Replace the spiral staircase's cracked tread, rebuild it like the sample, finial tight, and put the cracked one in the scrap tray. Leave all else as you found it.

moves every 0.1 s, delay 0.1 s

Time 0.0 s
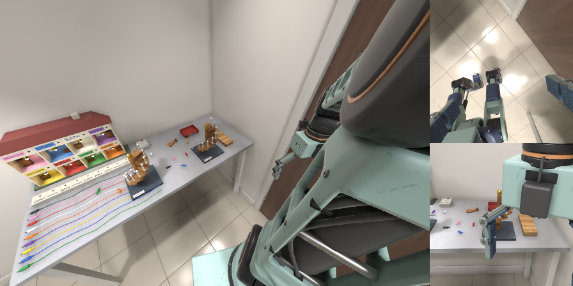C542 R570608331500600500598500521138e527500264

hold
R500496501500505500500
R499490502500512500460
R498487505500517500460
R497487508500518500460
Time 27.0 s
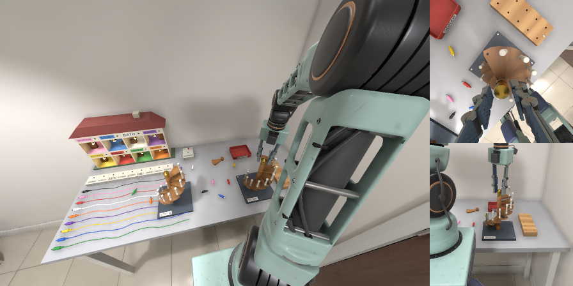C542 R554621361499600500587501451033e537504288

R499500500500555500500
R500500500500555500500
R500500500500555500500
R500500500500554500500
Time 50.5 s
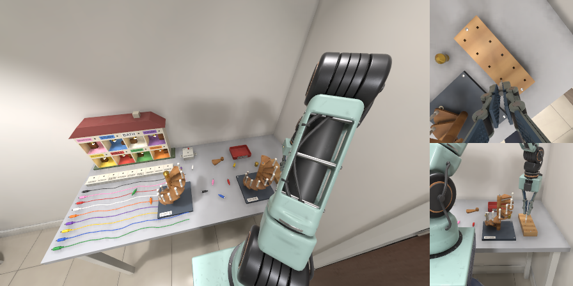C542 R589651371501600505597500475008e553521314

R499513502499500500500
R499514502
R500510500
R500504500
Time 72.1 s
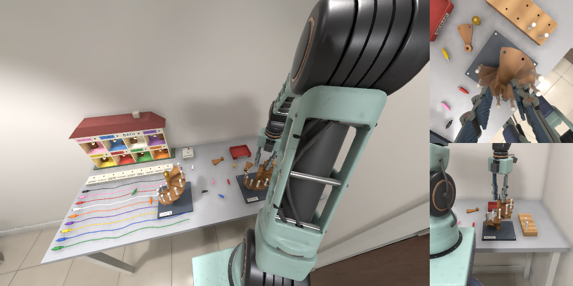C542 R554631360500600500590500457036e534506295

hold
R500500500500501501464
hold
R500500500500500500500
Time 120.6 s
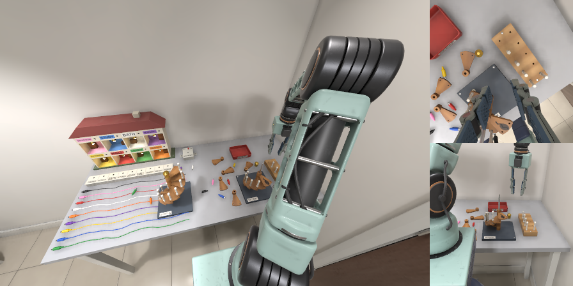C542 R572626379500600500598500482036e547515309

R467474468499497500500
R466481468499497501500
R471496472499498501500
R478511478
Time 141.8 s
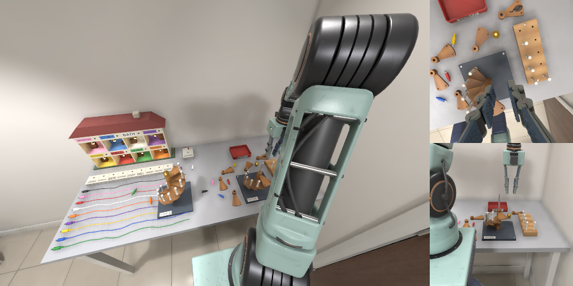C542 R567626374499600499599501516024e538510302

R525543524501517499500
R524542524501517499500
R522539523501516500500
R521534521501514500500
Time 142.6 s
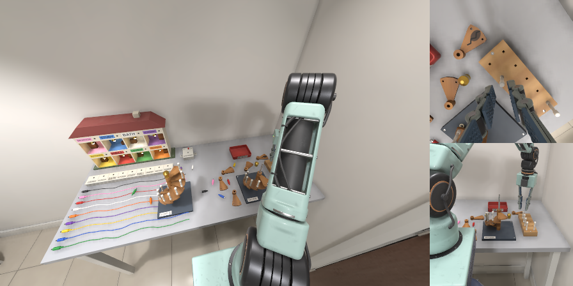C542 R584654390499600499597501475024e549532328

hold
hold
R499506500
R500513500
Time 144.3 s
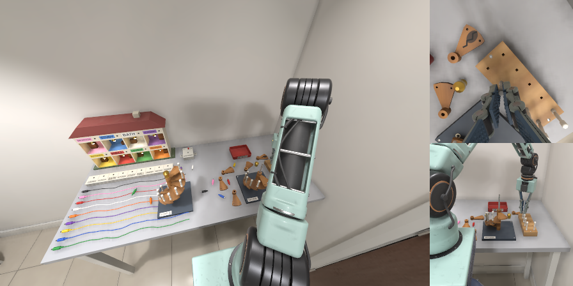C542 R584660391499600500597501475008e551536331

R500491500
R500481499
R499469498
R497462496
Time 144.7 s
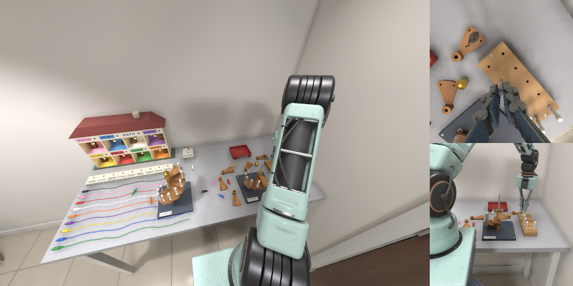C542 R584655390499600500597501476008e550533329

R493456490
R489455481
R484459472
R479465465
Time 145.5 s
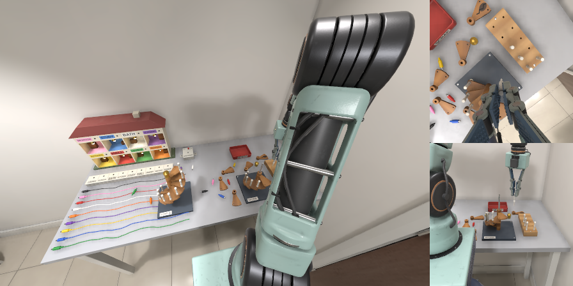C542 R570625367500600501597501476008e538510302

R474504457
R477508462
R483510472
R488509482
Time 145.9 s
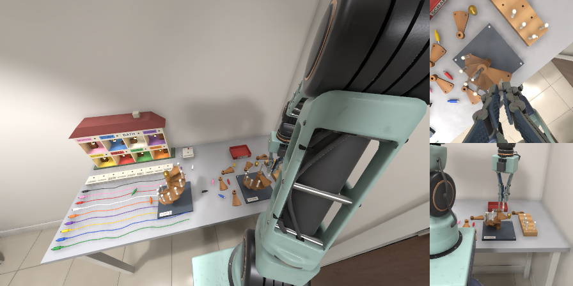C542 R560627349500600501597501475008e533503286

R494506491
hold
hold
hold
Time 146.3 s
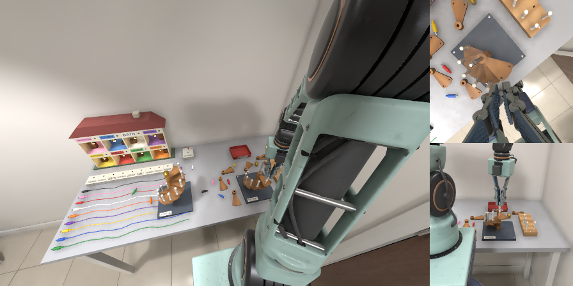C542 R558629345499600500597501476008e532503283

hold
R500505500
R500510500
R500510500
R500507500
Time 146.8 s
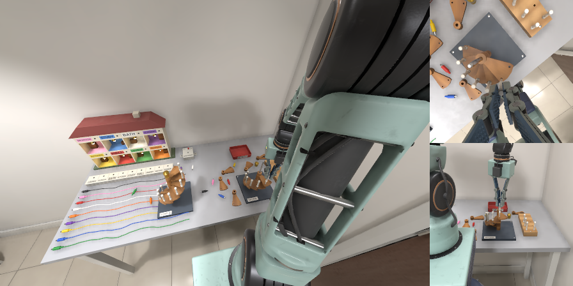C542 R558631345499600500597501475008e532503285

R500504499
hold
hold
hold
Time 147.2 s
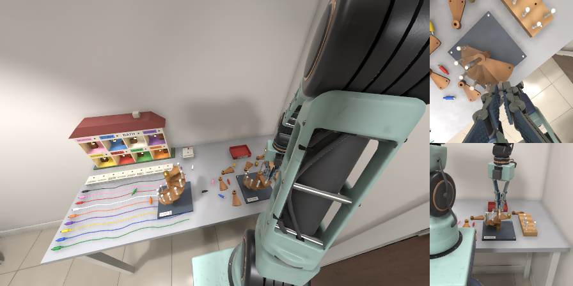C542 R558633345499600500597501475008e532503286

R501505501
R501509501
R501510500
R500507500
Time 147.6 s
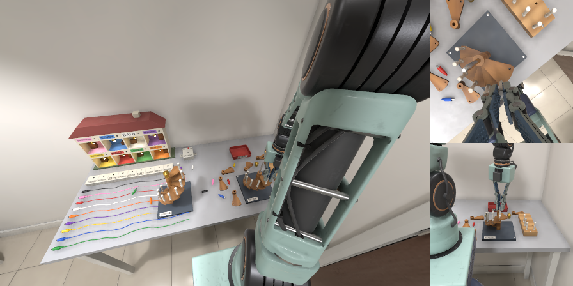C542 R558636345499600500597501476008e533504288

R500504500
hold
hold
hold
R500500500500500500516
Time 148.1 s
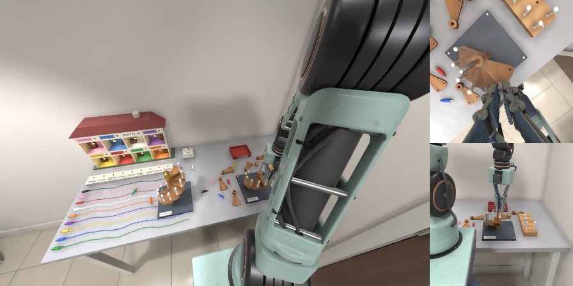C542 R558637345499600500597501475008e533504289

hold
hold
hold
hold
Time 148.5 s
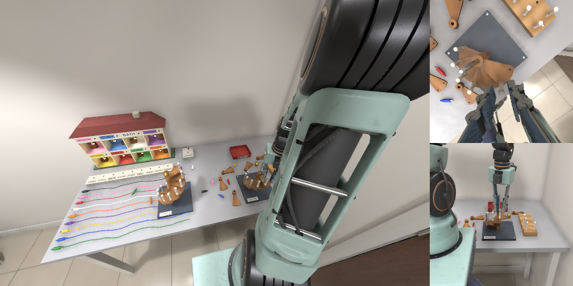C542 R558637345499600500597501475024e533504289

hold
hold
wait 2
R500491500500501500500
R499480500500502500512
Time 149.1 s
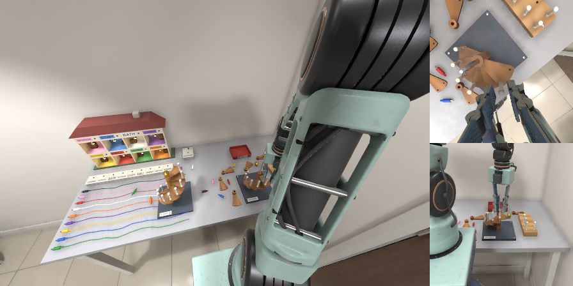C542 R558637345499600500597501475024e533504289

R495468503500505500500
R488461506499508500500
R476465512499510500500
R464476518500511500500
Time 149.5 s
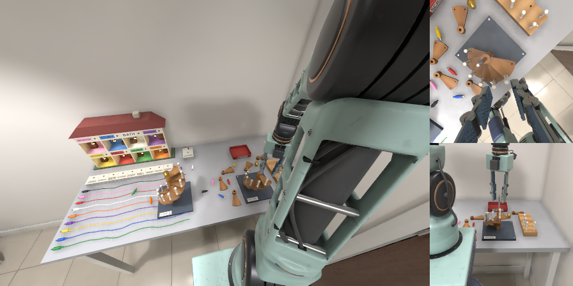C542 R554622347499600500594500467036e531502281

R456492523500511500500
R454507524500511500500
R456519523500512500500
R457526521500512501500
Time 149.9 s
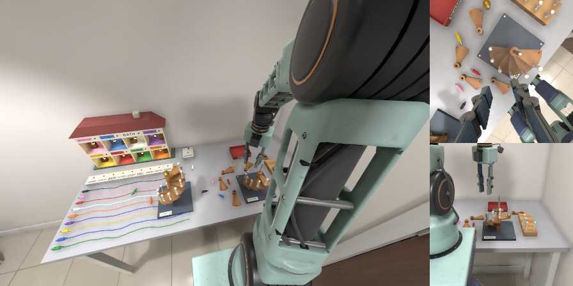C542 R536621357500600500587500451036e528502282

R460531520500511501500
R463535519501511500500
R466539517501511500500
R469542515501512501500
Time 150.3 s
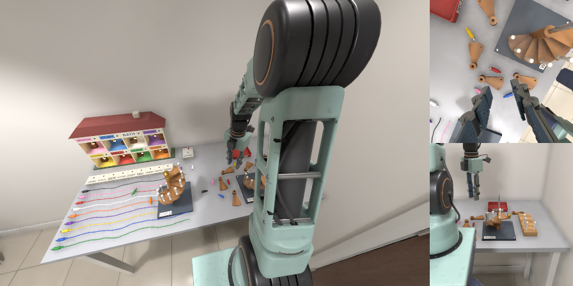C542 R519635365501600499578499437036e523507297

R473546514501512501500
R477548512501511501500
R483547509501510501500
R489543505501510500500e492523530
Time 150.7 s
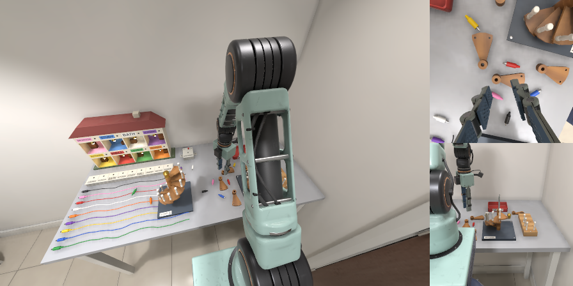C542 R507655370500600499566499425036e515516313

R495534503501508500500e495518522
R499523501501505501500
R500511500
hold
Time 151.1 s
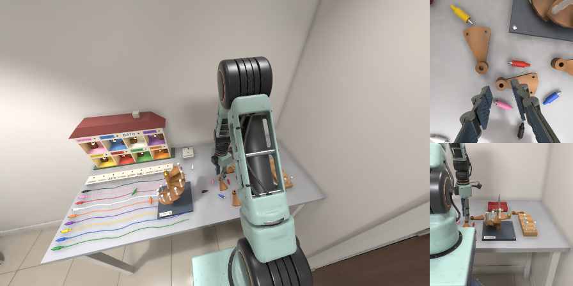C542 R505668371500600499558500418036e512524323

R500500500500500500500
hold
R500501500
R501505500
R501509500
R501511500
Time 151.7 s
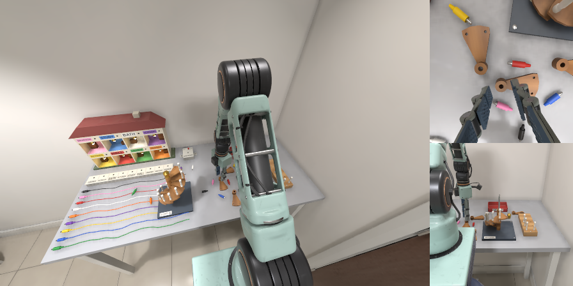C542 R505669371500600499558500418036e512525324

R500510500
R500506500
hold
hold
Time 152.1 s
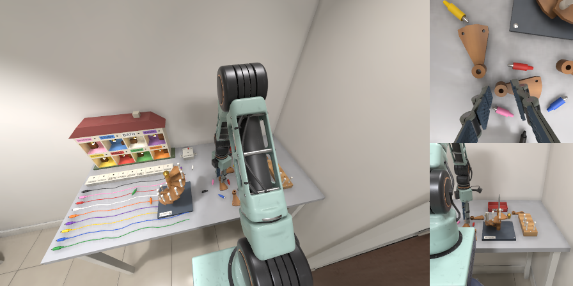C542 R506673371500600499558500418036e512528326

R500500500500500500464
hold
hold
hold
hold
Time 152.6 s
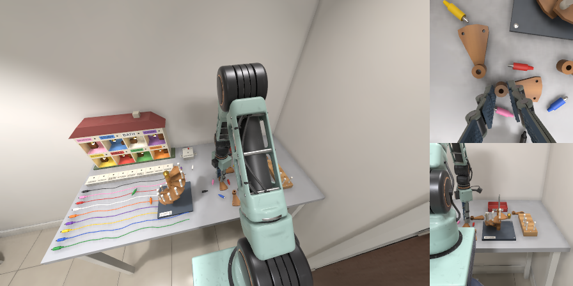C542 R506673371500600499558500418020e512528327

hold
hold
hold
R500491500500498500500
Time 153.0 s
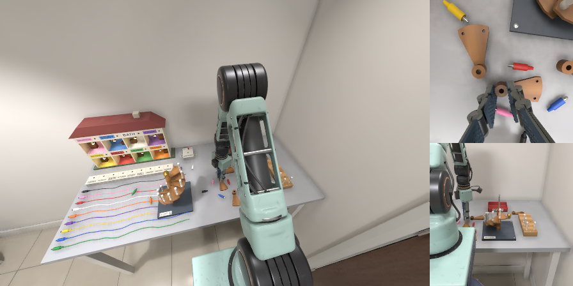C542 R506673371500600499558500418020e512528327

R500481500500496500500
R501469499500494500500
R502460499500491500500
R503453499500489500500
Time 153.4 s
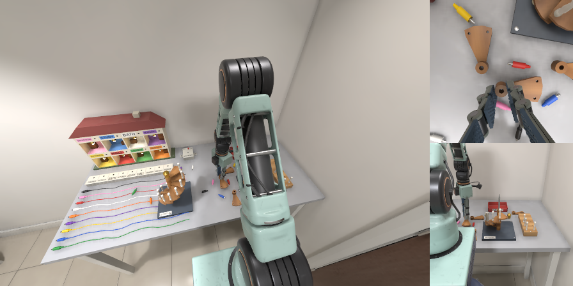C542 R506665371500600500562500422020e513523322

R505450499499489500500
R508449499499489500500
R510450498499489500500
R514452497500489500500
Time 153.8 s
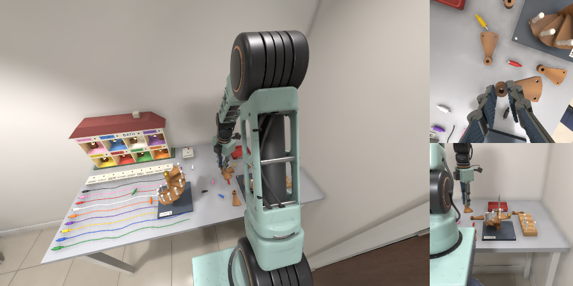C542 R508644371499600500574500433020e518513308

R519453496500488499500
R525456495499488499500
R531460493499488500500
R538470492499488500500
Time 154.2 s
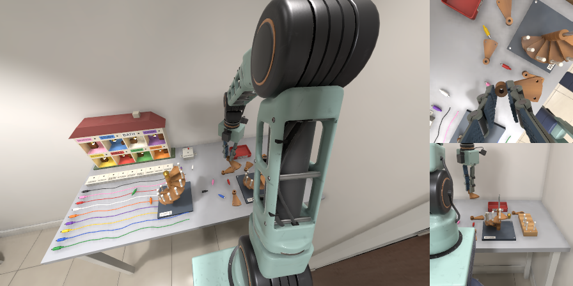C542 R516624369500600500585500447020e523506295

R544479490499489500500
R549490489499489500500
R550499488500489500500
R546506489500489499500
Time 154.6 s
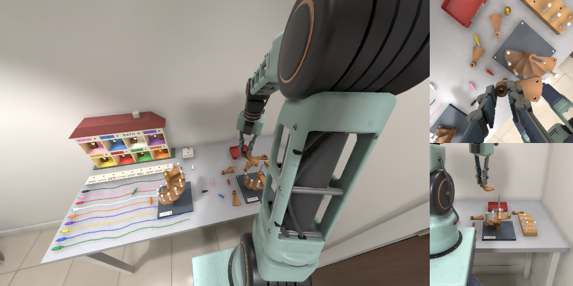C542 R534614365499600499593501463020e528503288

R540508491500490499500
R530508494500493499500
R520505496500495499500
R510502497
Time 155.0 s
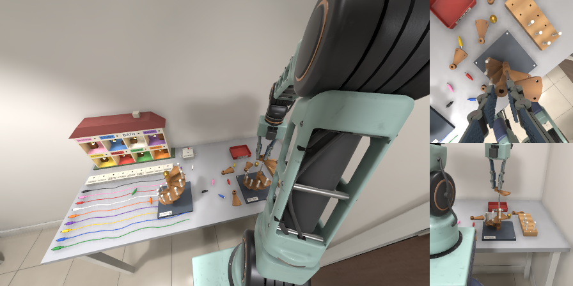C542 R552616361499600500597501476020e531504287

hold
R500500500
hold
hold
hold
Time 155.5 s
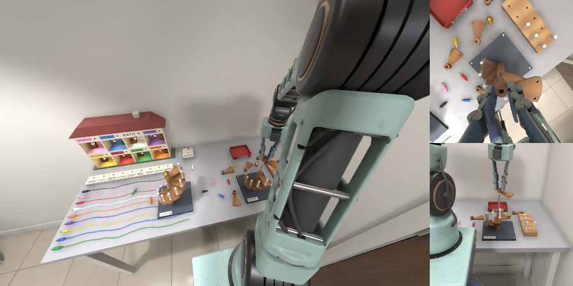C542 R554617361500600500598500478020e532504288

R499505500
R499509500
R500510501
R500509500
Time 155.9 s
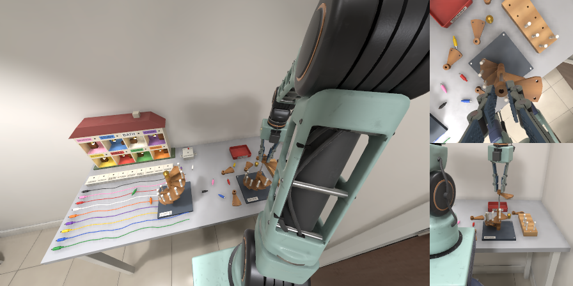C542 R554620361500600500598500478020e532504289

hold
hold
R500500500
hold
hold
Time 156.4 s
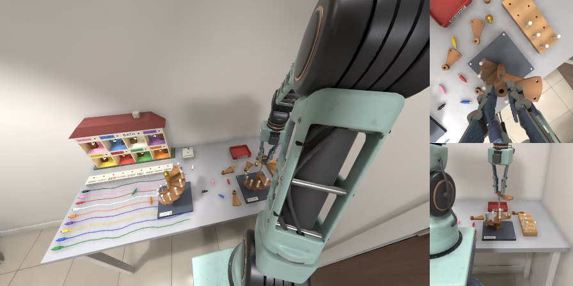C542 R554621361500600500598500478020e532504290

hold
R500508500
R500516500
R500522500
R500524500
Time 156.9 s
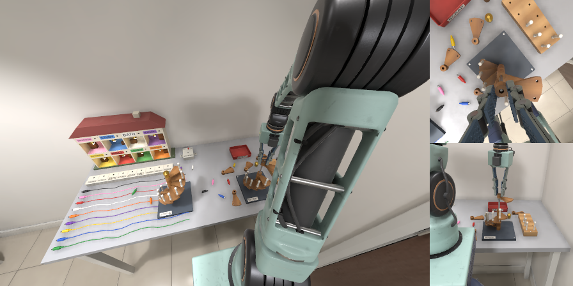C542 R554625361500600500598500478020e532505292

R500525500
R500525500
R500522500
R500517500
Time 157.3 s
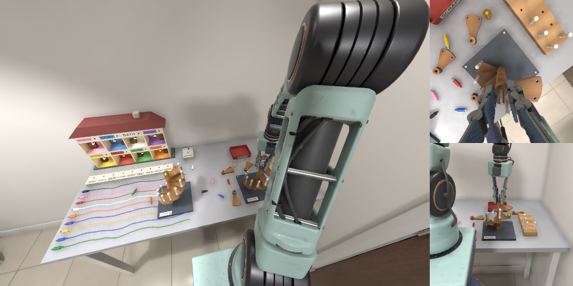C542 R554636361500600499598500478020e534508298

R500509500
hold
R500501500
hold
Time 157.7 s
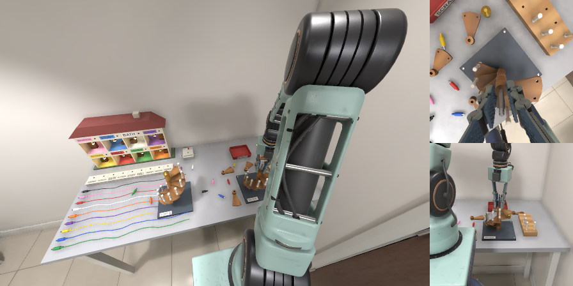C542 R554640361500600500598500478020e534509301

hold
R500500500500500500516
hold
hold
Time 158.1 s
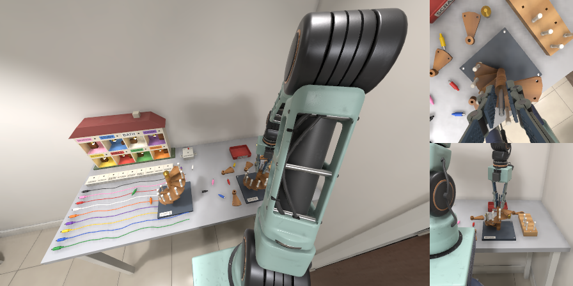C542 R554640361500600500598500478020e534509301

hold
hold
hold
hold
R500491500
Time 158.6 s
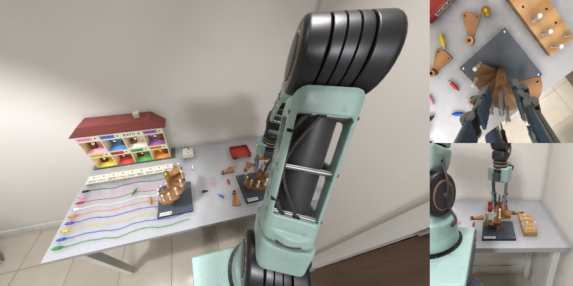C542 R554640361500600500598500478036e534509301

R500482500
R500475500
R500472500
R500470500
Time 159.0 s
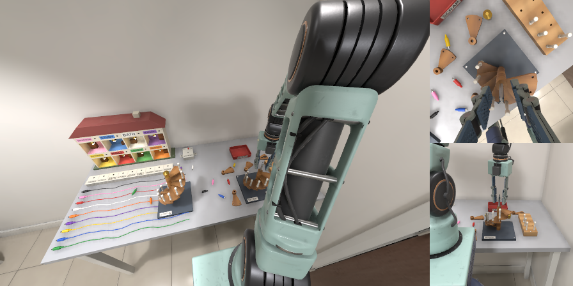C542 R554632361500600500598500478036e533507297

R500470500
R502469500499501501500
R506469500499502501488
R514478501500503500500
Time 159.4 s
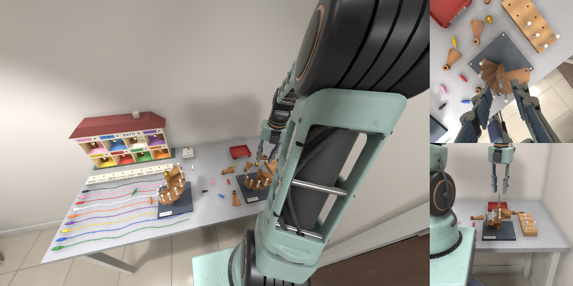C542 R555618361499600500597501477036e532504289

R522490501500503500500
R530508502500503500500
R535523502500504500500
R537532502500504500500
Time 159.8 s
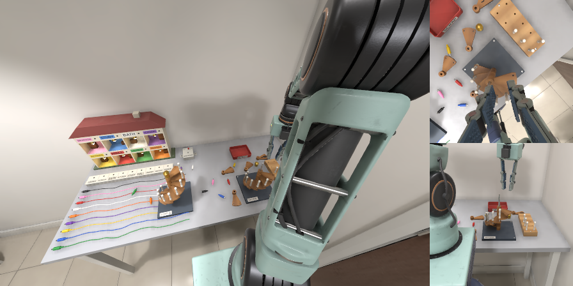C542 R565617361499600500596501473024e534504290

R536536502500504500500
R535538502500504499500
R535539502500504499500
R534539501501505499500
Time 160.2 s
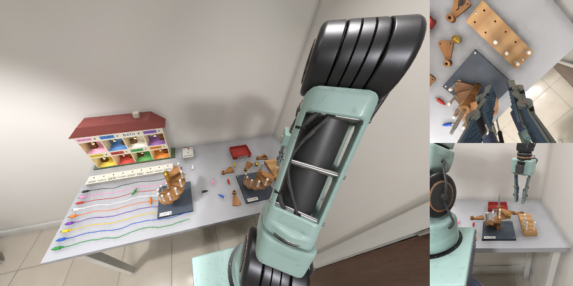C542 R581633362499600499594501467024e541510302

R534538501501505499500
R532534502501504500500
R529530502500503500500
R523522501500503499500
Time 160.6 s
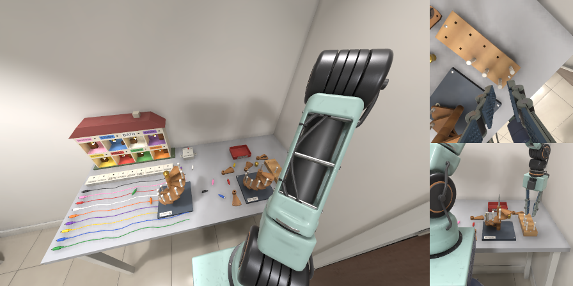C542 R595649363499600499592501460024e552519313

R516514501
R508506500
hold
hold
